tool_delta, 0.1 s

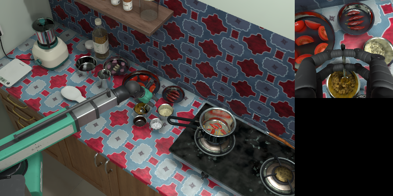R 18 1619 1310, 37 84 40, 72 2 -70, 0, tips 18 -9 129, 18 6 129, -18 9 130, -18 -8 131. Camera 2481, 0 78 63, 100 0 0

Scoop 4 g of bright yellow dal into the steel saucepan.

R507500489500500500501t500500500i500499500m500496498r500505497
